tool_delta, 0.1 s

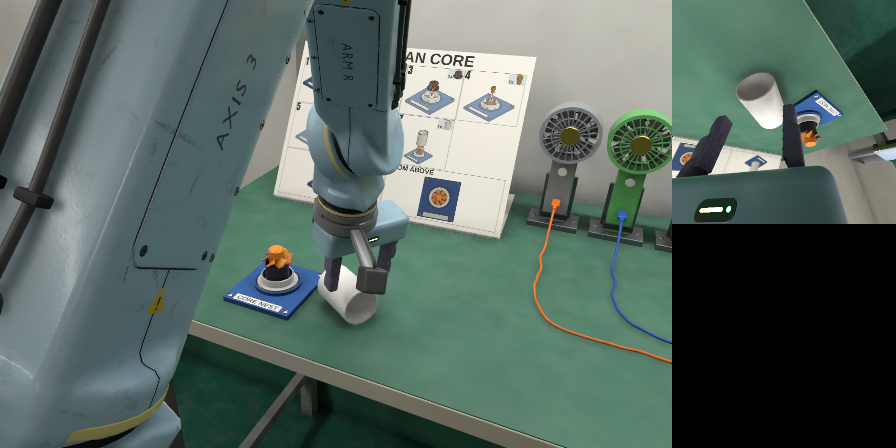R 0 348 532, -10 98 18, -87 0 -50, 63. Camera 421, 0 46 89, 100 0 0

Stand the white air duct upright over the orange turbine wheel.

R500499508
